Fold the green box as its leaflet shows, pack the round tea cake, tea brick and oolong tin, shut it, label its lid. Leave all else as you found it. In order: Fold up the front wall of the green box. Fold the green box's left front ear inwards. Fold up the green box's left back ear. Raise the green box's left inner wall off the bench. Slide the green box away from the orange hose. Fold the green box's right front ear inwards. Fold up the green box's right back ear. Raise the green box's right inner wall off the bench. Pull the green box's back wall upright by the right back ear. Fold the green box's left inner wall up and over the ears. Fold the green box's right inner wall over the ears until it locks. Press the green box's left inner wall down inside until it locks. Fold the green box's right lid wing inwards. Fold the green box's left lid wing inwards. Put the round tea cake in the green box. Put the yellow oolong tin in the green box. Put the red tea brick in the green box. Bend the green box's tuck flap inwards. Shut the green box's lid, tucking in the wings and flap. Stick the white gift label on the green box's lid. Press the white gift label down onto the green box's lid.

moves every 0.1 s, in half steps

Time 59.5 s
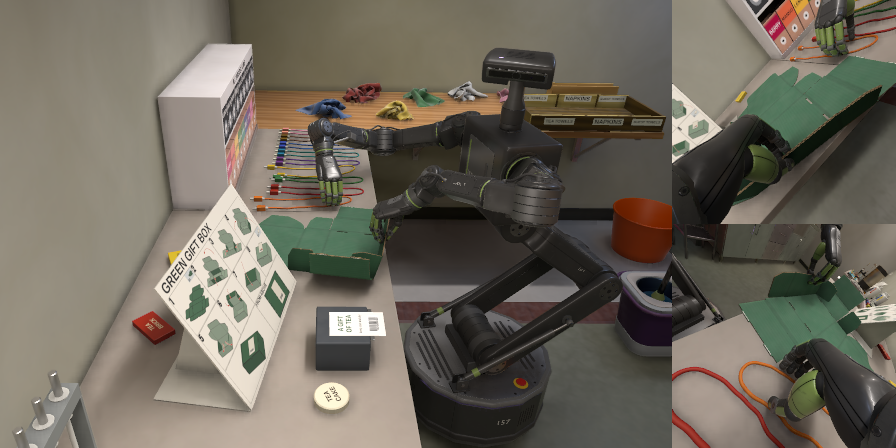C529 R504699645500600500529500404044t515517624i521576625m504577625r487577622l472580609e548675711 L538689568491600503596509473000t515461624i522447625m504449625r488450621l472450609e606627496

R501498498
R499502487
R496504476
R501502477 L496498500500502500500e497492505
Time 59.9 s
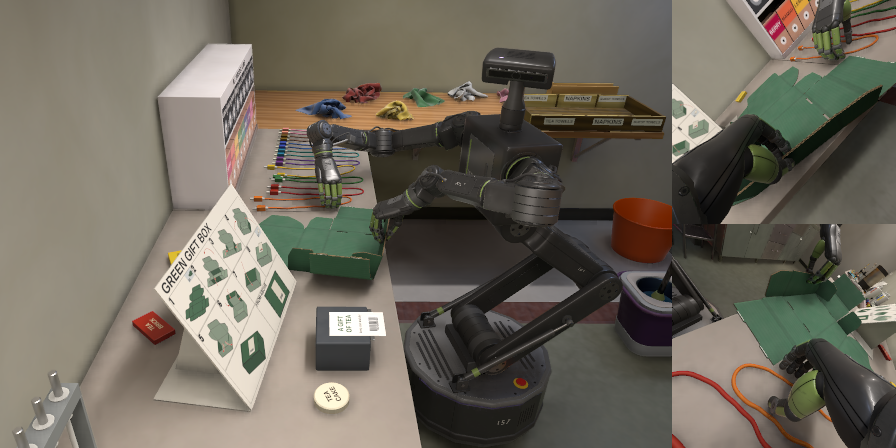C529 R504700642500600500528500404044t515517624i521576625m504577625r487577622l472580609e547676709 L538689568491600503596509473000t516461624i523447625m504449625r488450621l472450609e606627496

R509500482 L488498500500504500500
L486500500500504500500
R504498498 L486500500500504500500
L491500499
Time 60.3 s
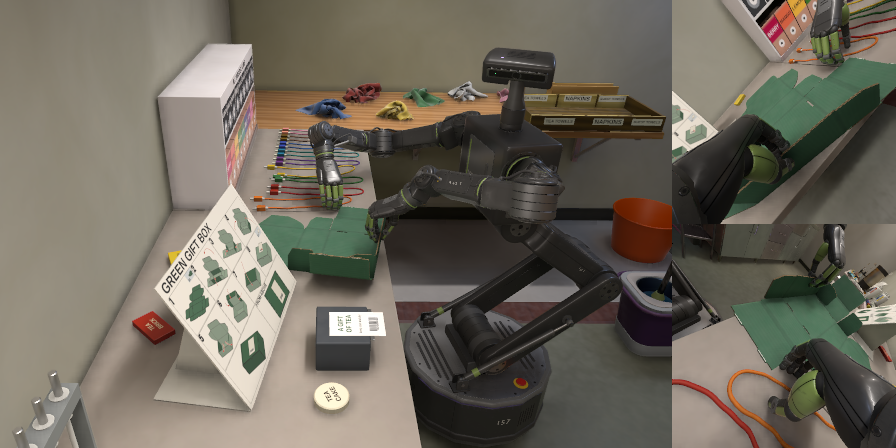C529 R505700640500600500528500404044t515517624i520576625m504577625r487577622l472580609e547676708 L535688568491600503595509470000t516460624i523447625m504449625r488450621l472450609e605626497

Ri501502500
Ri501502501
Lt499478490i497514493r500501500
R504498500
R511498502 L499500497
